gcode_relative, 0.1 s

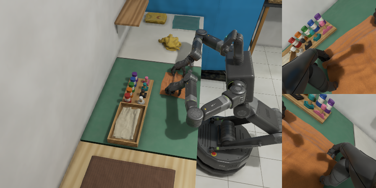R 465 -111 15, 2 5 -100, 100 -1 2, 61, tips 15 7 124, 24 82 125, 6 83 125, -10 41 66, -22 39 60. L 479 104 15, 1 -5 -100, -100 10 -2, 61, tips 15 -7 124, 24 -82 125, 6 -84 125, -10 -40 66, -21 -39 59. Base. Camera 429 1433 1327, 15 -69 -71, -98 -21 -1

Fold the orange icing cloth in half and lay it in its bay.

T1 G91 G1 X2.4 Y-0.3 Z-0.2 A0.0 B0.0 C0.0 S46.4
T1 M100 (thumb) 0.4 6.3 -1.0
T1 M100 (ring) 0.0 0.0 -1.1
T2 G91 G1 X2.3 Y-0.3 Z-0.2 A0.0 B0.0 C0.0 S43.7
T2 M100 (thumb) 0.0 2.6 0.0
T2 M100 (index) 0.0 2.3 0.0
T2 M100 (middle) 0.0 1.8 0.1
